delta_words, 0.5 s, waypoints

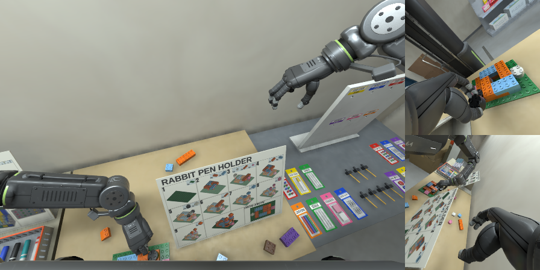R 218 279 320, 0 100 0, -100 0 6, 51, tips 13 8 105, 20 71 105, 6 71 105, -8 34 55, -18 33 50. L -190 601 58, 0 100 1, -49 -1 87, 25, tips 12 -20 104, 20 -57 105, 6 -58 105, -9 -36 47, -18 -35 42. Base. Head 0 52. Camera 702, 0 78 62, 100 0 0

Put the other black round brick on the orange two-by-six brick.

R right 0 open 1t500500500i501501500m500500500r500500500l501500499 L right 40 down 14 near 98 cw 18 close 15t502478493i499509497m500511496r500501501l501501501 B500500500 E501501
